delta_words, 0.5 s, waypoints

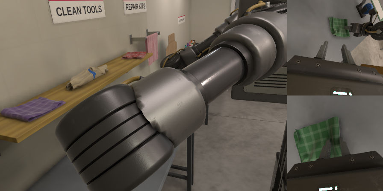R -83 619 812, -37 87 34, 73 5 68, 27. L -135 484 567, -5 66 75, 88 -33 35, 41. Base. Camera 637, -3 38 92, 100 8 0

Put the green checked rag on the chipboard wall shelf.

R left 3 down 3 near 3 tipaway 0 close 13 L left 1 tipaway 0 B500500500
